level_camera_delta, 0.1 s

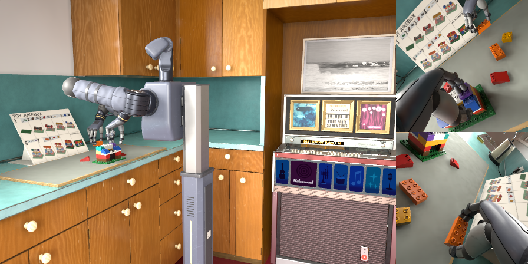R -622 348 2154, 0 100 0, -32 0 -95, 58, tips 15 8 125, 24 81 126, 6 81 125, -10 40 64, -21 39 58. L -443 303 1885, 0 100 1, 92 1 -39, 39, tips 14 -19 125, 24 -73 125, 7 -74 124, -10 -40 64, -21 -39 58. Base. Camera 413, 0 13 99, 100 1 0

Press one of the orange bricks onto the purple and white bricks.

R500494500500500500485t503538491i498480496m499479494r500500497l501500498 L500512499499500499501t500500500i500498500m500499501r500500501l500500500 B500500500
